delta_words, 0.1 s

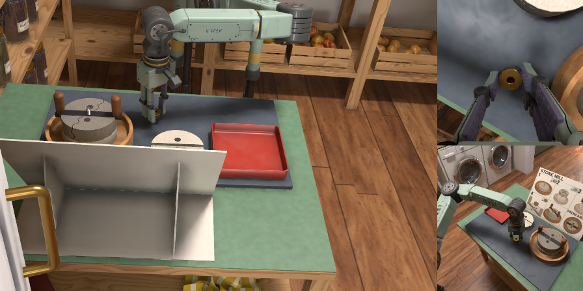R -86 837 1136, 0 100 0, -72 1 -69, 31. Camera 886, 6 64 77, 100 -10 0

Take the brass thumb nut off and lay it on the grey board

R right 1 down 15 away 1 cw 1 close 11
